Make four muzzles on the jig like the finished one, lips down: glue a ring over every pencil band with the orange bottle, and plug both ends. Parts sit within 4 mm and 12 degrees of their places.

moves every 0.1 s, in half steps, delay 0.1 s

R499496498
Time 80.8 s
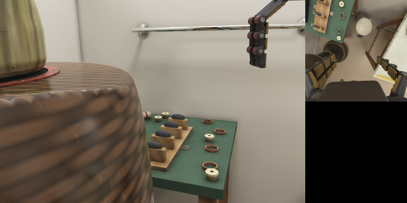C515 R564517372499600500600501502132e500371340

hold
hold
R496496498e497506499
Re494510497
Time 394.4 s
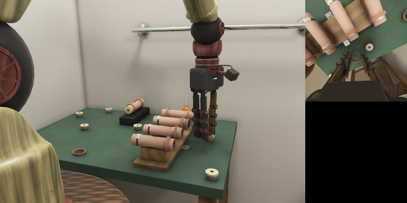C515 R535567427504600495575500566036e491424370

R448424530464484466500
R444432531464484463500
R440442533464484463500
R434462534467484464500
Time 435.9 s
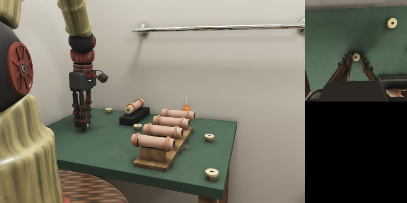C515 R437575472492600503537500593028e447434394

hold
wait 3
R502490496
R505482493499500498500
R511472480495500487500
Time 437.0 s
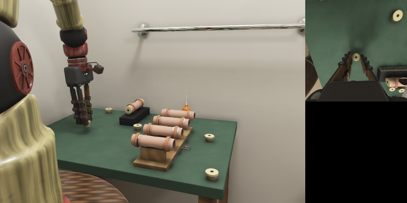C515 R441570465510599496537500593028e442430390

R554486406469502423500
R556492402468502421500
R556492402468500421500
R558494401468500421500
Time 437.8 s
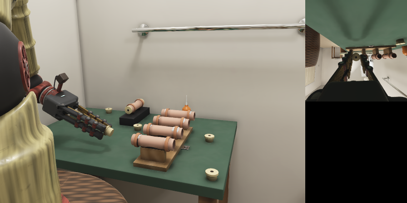C515 R462566428587535465537500593028e421451401

R550506447486500469500
R536506467494500485500
R524504481
R512502493
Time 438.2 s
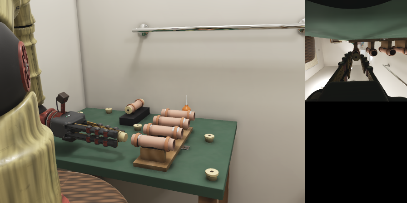C515 R472568417593509463537500593028e420463406

hold
R502498499e497504518
Re496504516
Re496504516
Re496504516
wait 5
R503496498502500503500
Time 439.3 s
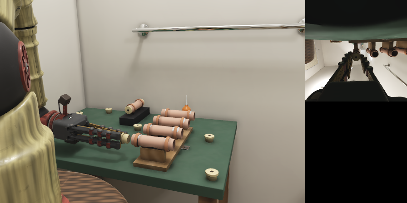C515 R473568416593509463537500593027e421464407

R506494499504500507500
R511494496
R515496494
R517498493
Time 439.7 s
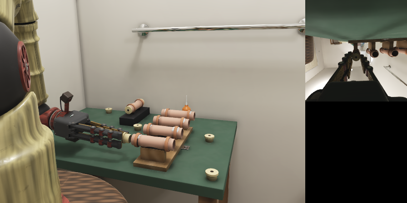C515 R475568416592513463537500593027e422461406

R515498494
R512498493
R510496494
hold
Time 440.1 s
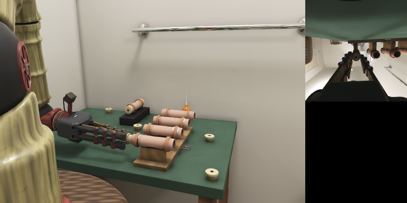C515 R477568415592512463537499593027e424461406

hold
hold
R510498494
R518498492
R528498488
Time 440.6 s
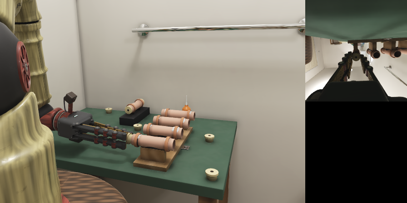C515 R478568415592512463537499593027e424460406

R531498486
R533500485
R537500483
R537500483
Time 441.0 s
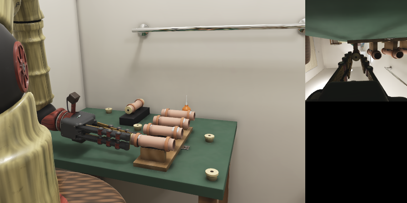C515 R480568414592513464537499593028e426460406

R537500483
hold
hold
R520498491
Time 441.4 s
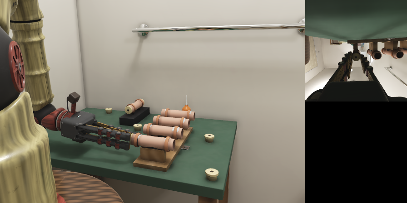C515 R480568414592513463537499593027e427459406

R507498496497500499516
R502498496
Re491504517
hold
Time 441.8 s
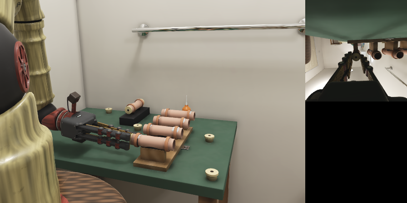C515 R480568414592513463537500593027e426460406

hold
hold
R497496499
R495494503
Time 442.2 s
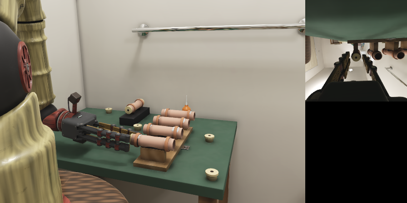C515 R480568413592512463537500593044e426460407

R486490508501500502500
R476486526504504507500
R468482544506510515500
R469482569511516523500
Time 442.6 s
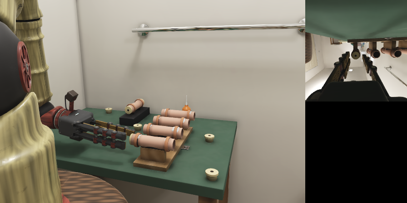C515 R477567416592514462538500592044e424459406

R472486586516522532500
R477488599521526536500
R480490604525528539500
R481492606528530539500
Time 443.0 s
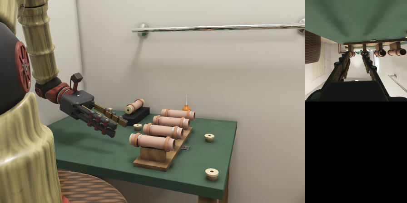C515 R470564433580536452551500586044e429453407

R481494606529530538500
R483494610534530538500
R482494612538532538500
R479494619543534538500
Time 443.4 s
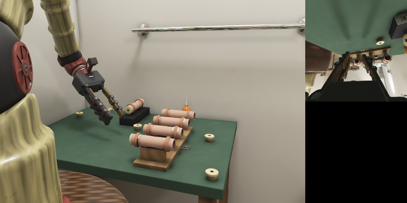C515 R466564452559561448566500575044e438452410

R478496624547536537500
R476496630551536535500
R476496630554538533500
R473500627557538529500
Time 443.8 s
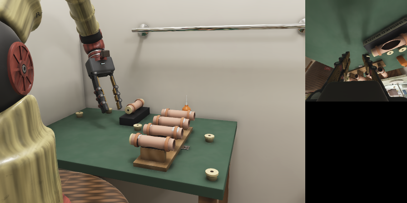C515 R461563481524590463585500553044e447454412

R472500626559538526500
R471504621559536521500
R473508608554534517500
R479518582544528511500
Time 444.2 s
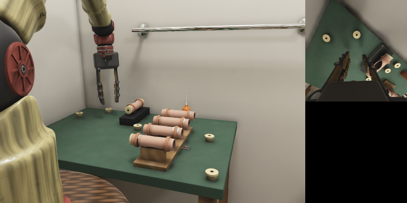C515 R455563508501600497596500529044e452453412

R485524557532520507500
R491524528518510503500
R496520509
R499510498
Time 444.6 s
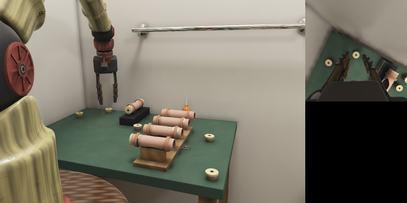C515 R451568521497598519599500515044e452455412

hold
R501498495
hold
hold
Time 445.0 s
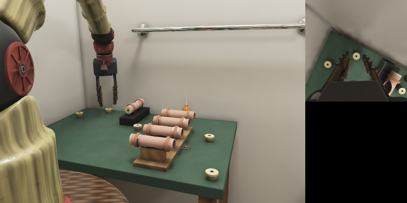C515 R451569522497598520599500514044e452455412

hold
R501504497
R502512496
R502520496
R503520498
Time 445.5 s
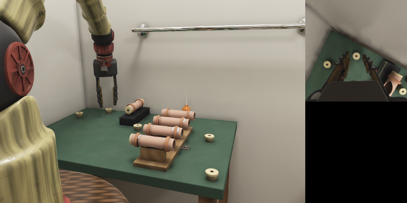C515 R451571521497598520599500514044e452456413

R502518499
R501512497502500499476
R501506497
hold
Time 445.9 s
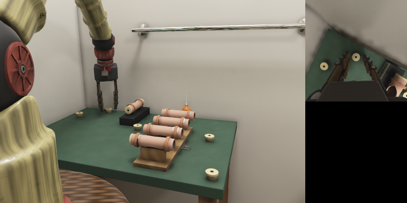C515 R451575521497598520599500514044e452458414

hold
hold
hold
hold
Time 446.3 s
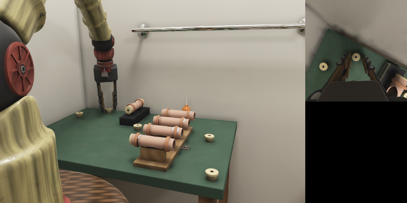C515 R451576521498598521599499514036e452458414

hold
hold
hold
hold
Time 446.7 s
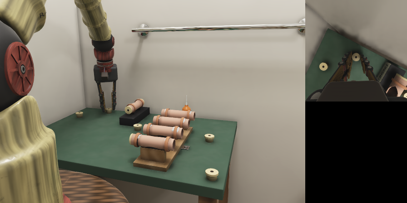C515 R451576521497598521599500514028e452458414

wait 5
R501494497
R502488496498500501500
R502478492497498502500
R508462479487492498500
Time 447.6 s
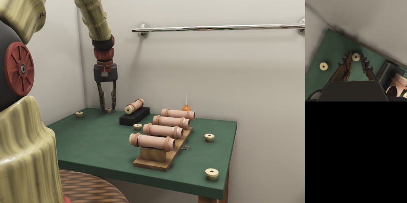C515 R451575521497598520599500515028e452458414

R515448459476484495500
R524442435462474490500
R530446413450466485500
R533460397442462481500
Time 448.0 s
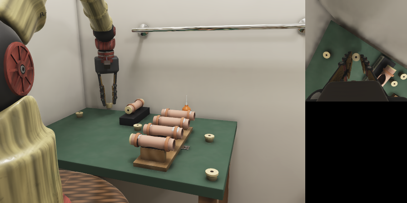C515 R453568516498600509597500522028e453455413

R533474390441460474500
R532490384441460470500
R533496381443460466500
R533502379447460461500
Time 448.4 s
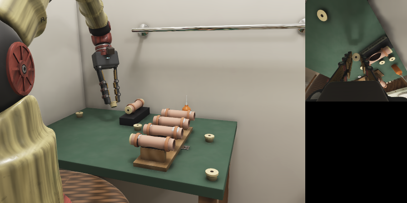C515 R460561493518593469586500551028e449458415

R530502378450458458500
R530504378453458456500
R530506381457460454500
R531508382463462452500
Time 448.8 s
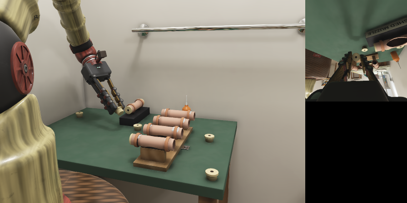C515 R467562469553569451568500574028e440457413

R529510388467464452500
R530510397475468457500
R533514409481474463500
R537512429487480473500
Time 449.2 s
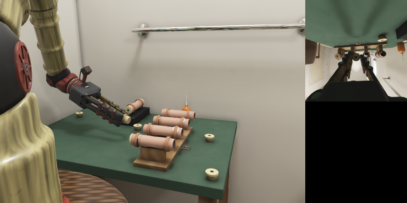C515 R473564446583536457547500588028e430458410

R539514447490488483500
R531508470495494491500
R521506485
R510500494
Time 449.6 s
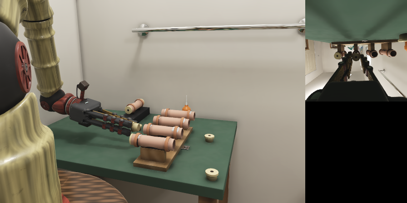C515 R480567435591521464537500593028e429461410

hold
hold
hold
hold
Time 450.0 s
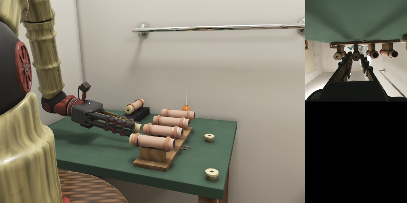C515 R481568435591521464537500593028e430461410

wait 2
R503496498502500503500
R506494499504500507500
R511494496
R514496492
R514498492
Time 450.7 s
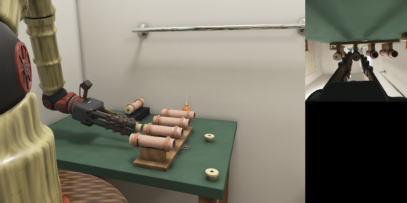C515 R482567434590524464537500593028e431459409

R511498496
R511498496
R511498496
hold
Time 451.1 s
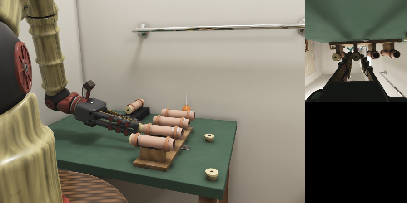C515 R484567434590524464537500593028e432459409

Re500500512
hold
hold
R512498493
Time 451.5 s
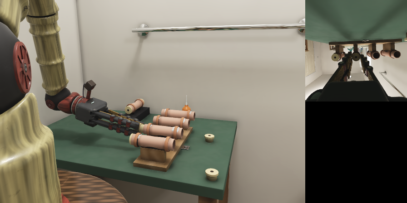C515 R484567433590524464537500593028e432458409

R520498491
R527500487
R533500485
R538502482
